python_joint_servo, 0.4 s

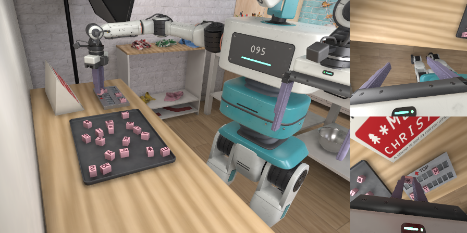R joints 75 90 -80 76 -89 86 40, 360 -637 80, 0 1 -100, -81 -59 -1, 27. L joints 105 63 -71 132 118 -109 77, 290 241 255, 0 0 -100, 4 -100 0, 128. Torso joints 388. Base. Camera 810 375 530, -60 -64 -48, -75 66 6
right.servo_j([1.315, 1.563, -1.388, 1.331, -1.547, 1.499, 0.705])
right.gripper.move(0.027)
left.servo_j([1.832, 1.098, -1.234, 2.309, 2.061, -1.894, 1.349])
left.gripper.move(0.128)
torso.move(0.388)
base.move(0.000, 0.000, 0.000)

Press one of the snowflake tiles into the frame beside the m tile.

right.servo_j([1.260, 1.585, -1.381, 1.004, -1.503, 1.475, 1.056])
right.gripper.move(0.017)
